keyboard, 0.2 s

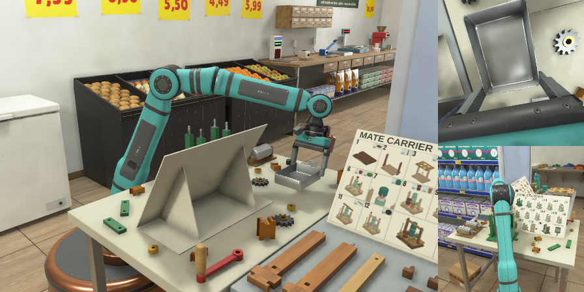R 311 496 1243, -15 97 -16, -74 0 67, 104. Base. Camera 1401, 0 31 95, 100 0 0

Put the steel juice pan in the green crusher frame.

> a20 r36 w24 x10
